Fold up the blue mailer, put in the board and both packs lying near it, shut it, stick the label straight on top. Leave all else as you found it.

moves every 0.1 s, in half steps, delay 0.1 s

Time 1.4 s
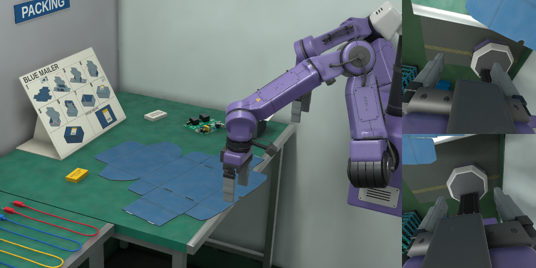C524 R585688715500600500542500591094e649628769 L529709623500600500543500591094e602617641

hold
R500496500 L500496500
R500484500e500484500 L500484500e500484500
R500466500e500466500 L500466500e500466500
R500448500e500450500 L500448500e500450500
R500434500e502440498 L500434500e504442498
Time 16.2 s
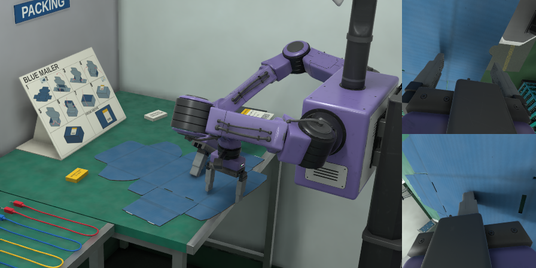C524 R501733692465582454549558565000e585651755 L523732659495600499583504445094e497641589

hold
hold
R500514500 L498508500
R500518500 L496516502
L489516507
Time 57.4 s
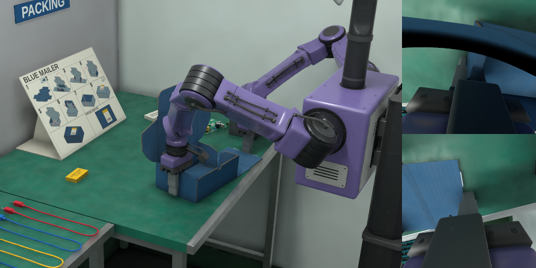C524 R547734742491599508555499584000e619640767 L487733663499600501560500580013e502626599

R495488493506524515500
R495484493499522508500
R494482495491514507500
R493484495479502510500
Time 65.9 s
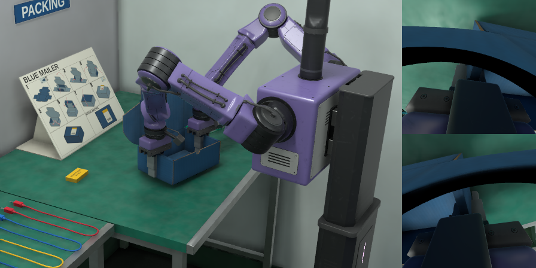C524 R502729731500600500569500573014e559621762 L465730692500600499569500572013e470622626

B522500493
hold
hold
hold
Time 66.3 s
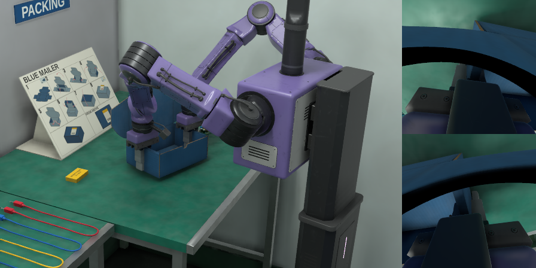C524 R498730735500600500570500572014e556621765 L460730697500600499570500572013e465622631

hold
hold
R498508502500500500500 L498508502500500500500
R500514500500500500500 L498512500
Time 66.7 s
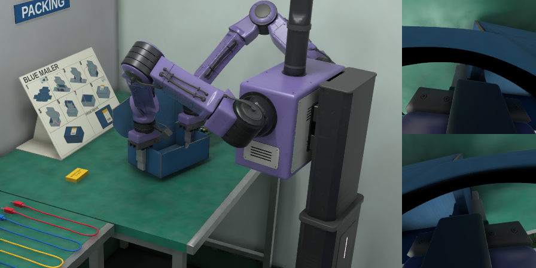C524 R498729735500600500570500572014e556621765 L461730696500600500570500572013e465622631

R500518498 L500516500
R498520500500500498519 L498518502500500500519
R498516502
R498508502
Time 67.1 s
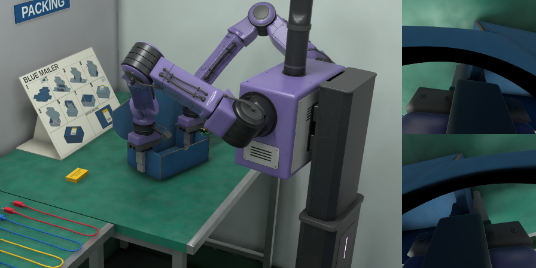C524 R498732734500600500570500572033e554623765 L461732696500600499570501572033e465623633

hold
hold
hold
hold
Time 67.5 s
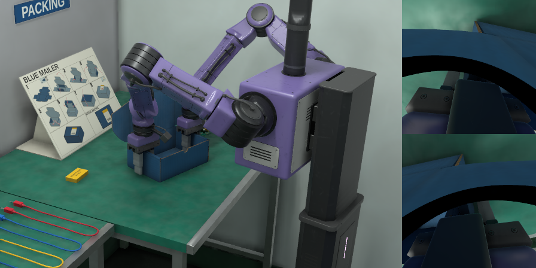C524 R498733735501600500570500572033e554623765 L461733696500600500570500572032e465623633

hold
hold
L502498498
R502498498 L504496496
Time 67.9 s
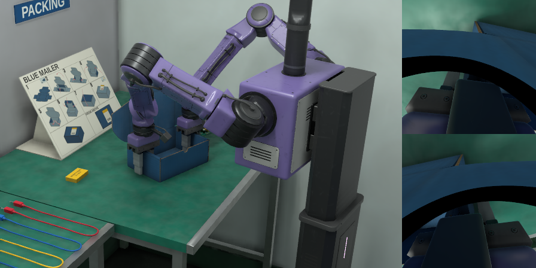C524 R498733735501600500570500572033e554623765 L461733696500600500570500572032e465623633

hold
hold
hold
hold
R500456500 L500452500
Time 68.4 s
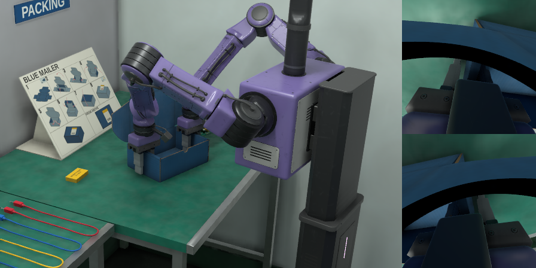C524 R498732734501600500570500572033e554623765 L461732696500600500570500572032e465623632

R502410500e542458505 L500406500e514458461
R502372500e560442507 L498368498e522444446
R509366505500500502540 L495364489500500500540
R529396529502502502540 L470400464500494500540
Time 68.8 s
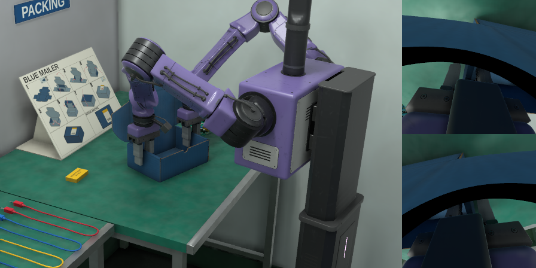C524 R498719735500600500570500572033e561615765 L461719696500600500570500572032e468616625

R551436560504502504540e591466529 L441442437500486498540
R573472587507502505526e604482542 L416480410500480498540
R583492602509502507500e615496549 L405500397498478498540e490518408
R582504610509502507500 L401510398498476500521e489524418
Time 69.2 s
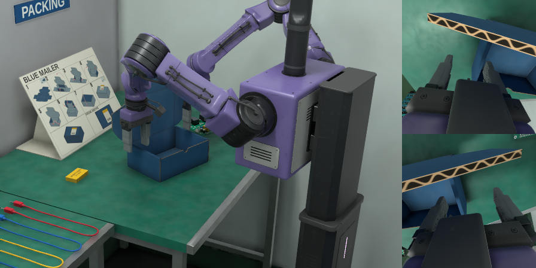C524 R508709746497600503571500571094e577611771 L450709684501600500563499577087e468614612

R571510615509502509500 L398514410498476500500
R544518622509502509500 L392518441500476502500
R517522629509504507500 L388524477500476500500
R492528636511504507500e531540528 L385530519500476502500
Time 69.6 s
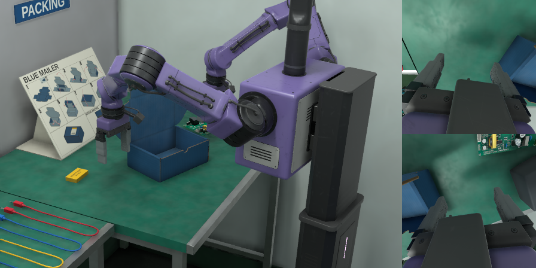C524 R516710761492599507571501570094e592614777 L436711673501600500554499584094e466619606

R478530642511504507500 L381534551498476502500
R470532643511502507500 L381536573498476502500
R465530645511502509500 L386534582500478502500e472578618
R463530645511502509500 L418526565502484502500
